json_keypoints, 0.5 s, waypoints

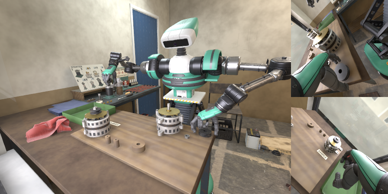R 402 -345 219, 0 0 -100, 98 22 0, 21, tips 17 22 106, 17 72 108, 6 44 74, -10 40 66, -22 39 60. L 367 242 30, 1 0 -100, -18 98 0, 78, tips 15 0 125, 24 -94 125, 6 -93 125, -10 -40 66, -22 -39 60. Base. Camera 1018 360 371, -79 -56 -25, -57 82 -5
{"right": {"points": [402.0, -345.5, 339.2, 381.7, -349.9, 219.3, 421.5, -341.1, 219.2], "thumb": [17.3, 22.0, 106.1], "index": [17.0, 71.8, 108.0], "middle": [6.4, 43.6, 74.1], "ring": [-10.0, 39.8, 66.0], "little": [-21.6, 39.2, 59.7]}, "left": {"points": [366.3, 242.0, 149.8, 358.4, 290.6, 29.8, 376.3, 194.0, 29.7], "thumb": [15.3, -0.1, 124.7], "index": [23.9, -93.5, 125.4], "middle": [6.1, -93.3, 125.0], "ring": [-9.8, -40.3, 66.1], "little": [-21.6, -39.1, 59.6]}, "base": [0.0, 0.0, 0.000]}

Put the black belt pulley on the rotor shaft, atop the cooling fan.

{"right": {"points": [402.0, -345.5, 339.2, 381.6, -349.9, 219.3, 421.7, -341.1, 219.2], "thumb": [17.2, 21.9, 106.1], "index": [17.7, 72.3, 107.8], "middle": [6.4, 43.6, 74.2], "ring": [-10.0, 39.9, 65.5], "little": [-21.2, 39.3, 59.1]}, "left": {"points": [366.3, 242.0, 149.4, 359.7, 283.8, 29.4, 375.1, 200.8, 29.3], "thumb": [15.4, -5.5, 124.8], "index": [23.9, -84.0, 125.4], "middle": [6.1, -83.9, 125.0], "ring": [-9.8, -40.3, 66.2], "little": [-21.3, -38.4, 59.5]}}
